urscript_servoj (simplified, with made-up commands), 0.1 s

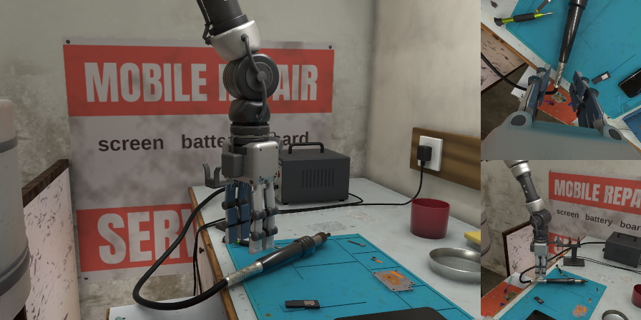R joints 67 59 97 0 24 -21, 220 -448 82, 0 0 -100, -72 -70 0, 46. Torso joints 169. Camera -415 -462 326, 98 5 -18, 5 -100 0
servoj([1.1706, 1.0286, 1.7016, 0.0014, 0.4132, -0.3719])
rq_move(156)
set_torso([0.169])

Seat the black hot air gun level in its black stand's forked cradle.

servoj([1.1715, 1.0328, 1.7012, 0.0077, 0.4063, -0.3792])
